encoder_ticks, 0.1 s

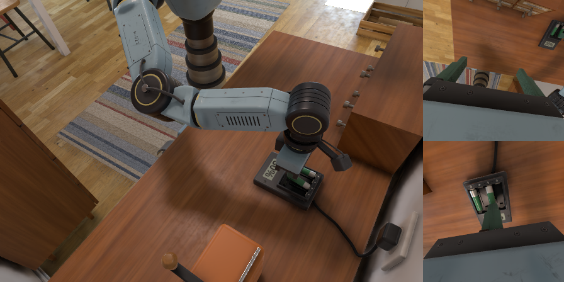R joints 57 42 -45 72 -120 102 18, 532 -369 66, -1 1 -100, 1 -100 -1, 0. L joints 116 6 -90 77 115 -98 73, 420 -32 340, 0 0 -100, 0 -100 0, 110. Torso joints 204. Camera 620 -714 640, -41 45 -79, 82 56 -11
2698,2520,1537,2871,687,3208,2250,0,3372,2112,1024,2923,3358,932,2881,110,204

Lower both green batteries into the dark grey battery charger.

2692,2517,1533,2861,683,3195,2245,0,3371,2111,1023,2921,3358,931,2880,110,204
